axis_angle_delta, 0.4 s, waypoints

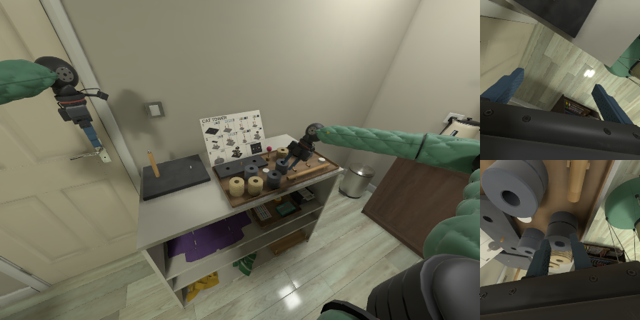R 672 -519 974, 10 52 -85, -92 -27 -27, 31. L 839 260 1203, 0 0 -100, -94 -34 0, 110. Base. Head -22 34. Camera 144 -36 1470, 76 -31 -57, -38 -93 0

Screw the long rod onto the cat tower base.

right position: -0.3 -11.9 -3.5; rotation: 0.17 0.80 -0.57 21.2
left position: 0.0 0.0 0.0
base: 0.0 0.0 0.0
head: 0.1 0.0
